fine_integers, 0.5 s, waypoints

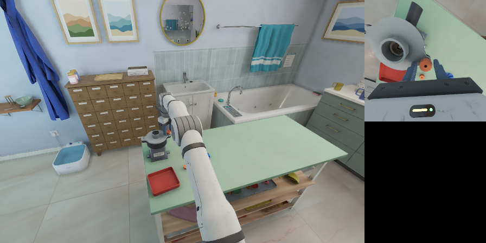R 795 54 1000, -1 0 -100, 62 -78 0, 42. Camera 11 131 1598, 81 -18 -55, -21 -98 0
79487,5399,100003,-29629,-10378,74,4204

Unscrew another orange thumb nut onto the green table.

79468,5344,100030,-30702,6728,78,4204
